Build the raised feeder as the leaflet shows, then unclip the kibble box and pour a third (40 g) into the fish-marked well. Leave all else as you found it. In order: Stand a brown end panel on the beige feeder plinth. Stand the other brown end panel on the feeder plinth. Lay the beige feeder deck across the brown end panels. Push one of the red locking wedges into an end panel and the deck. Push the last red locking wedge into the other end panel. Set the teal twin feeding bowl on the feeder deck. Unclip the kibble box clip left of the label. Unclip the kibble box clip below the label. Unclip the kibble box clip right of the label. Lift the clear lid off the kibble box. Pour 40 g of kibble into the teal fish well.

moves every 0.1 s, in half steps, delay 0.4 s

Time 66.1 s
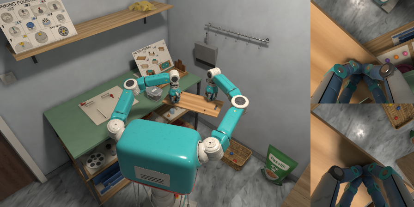C540 R585745541499600500579501439003t500492623i509500623m500508623r492500622e605704473 L519745543500600500448500414003t500506622i506500622m500491622r490500622e448703535

Lt498478483i469498471m496537464r538498463 B488443445
Lt498478483i469498471m496537464r538498463 B490442452
Lt498478483i469498471m496537464r538498463 B493441459
R500494497 L497496497t498478483i469498471m496537464r538498463
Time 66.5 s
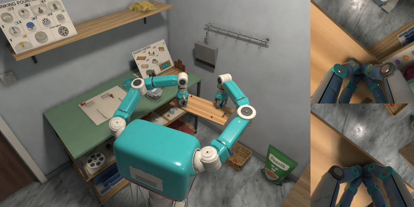C540 R596746523499600500570501429003t500492623i509500623m500508623r492500622e607704452 L532746533500600500437500422003t500506622i506500622m500491622r490500623e460703535

R504498499500500500500 L501498499501500501500t498478483i469498471m496537464r538498464 B502437501
R496498507 Lt498478484i469498472m496537465r538498463 B509436519
R493492504m501464467r535499467 L490494504t498478483i469498471m496537464r538498463 B516436518
Ri463499465m501464467r535499467 Lt498478483i469498471m496537463r538498463 B525436516
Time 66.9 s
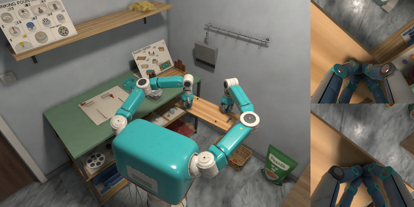C540 R604745508500600500562500421003t500492623i509500623m500508623r492500622e607704437 L541745526500600500428500430002t500506622i506500622m500491622r490500622e471703536

Ri463499465m501464467r535499467 Lt498478483i469497471m496538463r538498463 B533437514
Ri463499465m501464467r535499467 Lt498478484i469497472m496537464r538498463 B541437512
Ri463499465m501464467r535499467 Lt498478484i469497472m496537464r538498463 B548437510
Ri463499465m501464467r535499467 Lt498478484i469497472m496537464r538498463 B554438509
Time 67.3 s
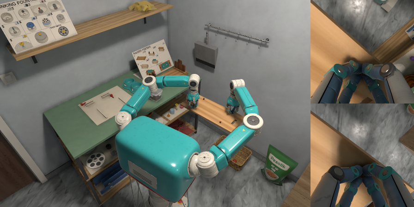C540 R611745508500600500558500419003t500492623i509500623m500508623r492500623e611704437 L549746529500600500425500433003t500507622i506500622m500491622r490500622e479703542

Ri463499465m501464467r535499467 Lt498478484i469497472m496538463r538498463 B559438508
Ri463499465m501464467r535499467 Lt498478484i469497472m496538463r538498463 B563438507
Ri463499465m501464467r535499467 Lt498478483i469497472m496538463r538498463 B565439507
Ri463499465m501464467r535499467 Lt498478483i469497472m496537463r538498463 B566439507
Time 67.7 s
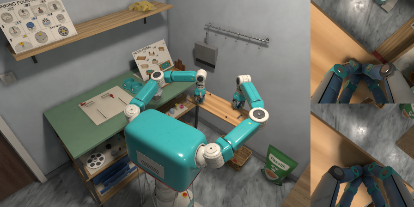C540 R625745520500600500556500417003t500492623i509500623m500508623r492500623e622704449 L564746542500600500424500435003t500507622i506500622m500491622r490500622e494702557

Ri463499465m501464467r535499467 Lt498478484i469497473m496537464r538498463 B567440507
Ri463499465m501464467r535499467 Lt498478484i470497473m496537464r538498463 B565440507
Ri463499465m501464467r535499467 Lt498478484i470497473m496538463r538498463 B561440508
Ri463499465m501464467r535499467 Lt498478483i470497472m496538463r538498462 B557441510
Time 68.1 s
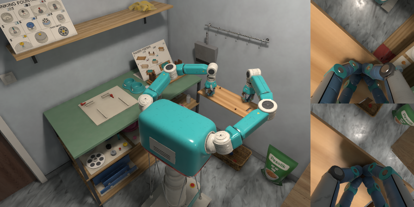C540 R647746537499600500552500415003t500492623i509500623m500508623r492500623e641704466 L586746562500600500421500439003t500507622i506500622m500491622r490500622e517702580

Ri463499465m501464467r535499467 Lt498478484i470497473m496537464r538498463 B552441511
Ri463499465m501464467r535499467 Lt498478484i470497473m495537464r538498463 B546441512
Ri463499465m501464467r535499467 Lt498478484i470497473m495537464r538498463 B539441514
Ri463499465m502464467r535499467 Lt498479484i470497473m495538463r538498462 B530442516
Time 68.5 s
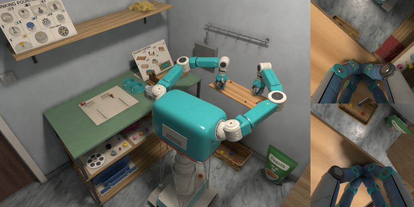C540 R670746554499600500548500412003t500492623i509500623m500508623r492500623e660704483 L610746581500600500418500443003t500507622i506500622m500491622r490500622e542703602

Ri463499465m502464467r535499467 Lt498479484i470497473m495538463r538498462 B521442518
Ri463499465m502464467r535499467 Lt498479484i470497473m495537463r538498462 B511441520
Rt501527479i463499465m502464467r535499467 Lt498479484i470497473m495537464r538498463 B502441522
R496494496t501527479i463499465m502464467r535499467 Lt498479484i470497473m495537464r538498463
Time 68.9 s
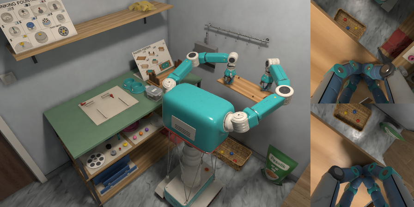C540 R687746565499600500545500411003t500492623i509500623m500508623r492500623e675704494 L629746594500600500416500445003t500507622i506500622m500491622r490500622e561702617

Ri463499465m502464467r535499467 Lt498479484i470497473m495537463r538498462
Rt501527478i463499465m502464466r535499467 Lt498479484i470497473m495538462r538497463
R507496490t501527478i463499464m502464466r535499467 Lt498479484i470497473m495538462r538497463
Rt501527478i463499464m502464466r535499467 L500494494t497479484i470497473m495537463r538497463
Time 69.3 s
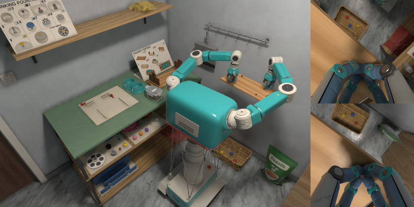C540 R693746571499600500546500411003t500492623i509500623m500508623r492500623e681704500 L633746599499600500417500445003t500507622i506500622m500491622r490500622e565703622

R497494500t501527479i463499465m502464467r535499467 Lt497479484i470497473m495537464r538498462
R496494501t501527479i463499465m502464467r535499467 Lt497479484i470497473m495537464r538497462
Rt501527479i463499465m502464467r535499467 Lt497479485i470497474m495537464r538497463
Rt501527478i463499464m502464466 Lt497479485i470497474m495538463r538497464
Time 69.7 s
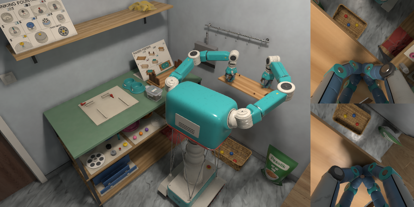C540 R692746571499600500547500411003t500492623i509500623m500508623r492500623e681704501 L632746599500600500417500444003t500507622i506500622m500491622r490500622e564703622

R499496496t501527478i463499464m502464466r535499467 Lt497479484i470497474m495538463r538497463 B501500500
R500496497i463499465m502464467r535499467 Lt497479485i470497474m495538463r538497463 B502500506
Rt501527479i463499465m502464467r535499467 Lt497479484i470497474m495537463r538497463 B500500509
Rt501527479i463499465m502464466r535499467 Lt497479484i470497474m495537464r538497463 B500500513
